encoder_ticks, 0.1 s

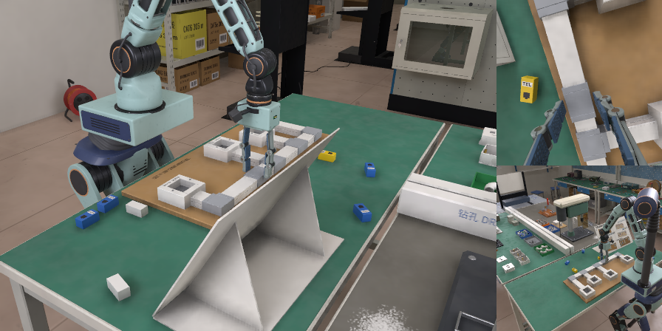R joints 3 25 7 124 -5 32 98, 424 21 60, 0 0 -100, -100 0 0, 54. Torso joints 333. Base. Camera 975 -935 613, -46 77 -45, 85 53 2
2079,2333,2124,3454,1986,2407,3162,54,333,0,0,2048

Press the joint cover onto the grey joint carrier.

2079,2330,2125,3450,1987,2415,3160,60,333,0,0,2048
